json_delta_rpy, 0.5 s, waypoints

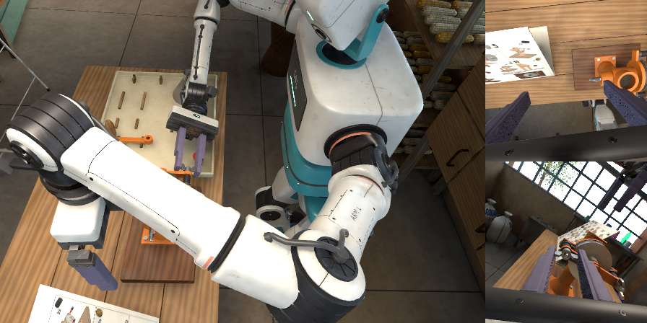R 384 100 159, 2 100 0, 91 -2 42, 38. L 470 351 311, 0 0 -100, 4 -100 0, 128. Base. Camera 305 578 835, -6 -59 -80, -100 2 6

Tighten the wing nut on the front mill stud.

{"right": {"position": {"x": -0.9, "y": -0.3, "z": 0.0}, "rotation": {"roll": -0.1, "pitch": -0.1, "yaw": 0.0}, "grip": 0.41}, "left": {"position": {"x": -0.2, "y": -0.1, "z": 0.1}}}
